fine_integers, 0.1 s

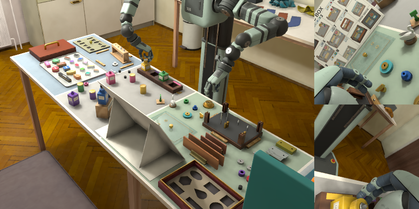R 433 -57 85, 0 1 -100, -76 65 0, 20, tips 12 21 104, 20 53 105, 5 55 106, -8 34 56. L 432 451 109, -1 0 -100, -100 1 1, 51, tips 12 -8 104, 20 -70 105, 6 -71 106, -8 -34 56. Base. Camera 1495 1325 942, -53 -64 -56, -77 64 0
43288,-5657,8504,-13041,28522,56,2025,1224,2133,10433,2009,5345,10535,528,5492,10558,-813,3392,5552,43224,45143,10913,22088,-22307,-123,5052,1232,-750,10418,2008,-7041,10513,569,-7084,10552,-824,-3365,5554,0,0,0

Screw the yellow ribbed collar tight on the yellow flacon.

43247,-5745,8548,-6745,30554,84,1842,1302,2368,10377,1996,5088,10517,530,5287,10507,-814,3395,5474,43201,45123,10945,22093,-22310,-129,5119,1216,-749,10413,2006,-6990,10503,564,-7078,10556,-823,-3365,5564,-5,18,0
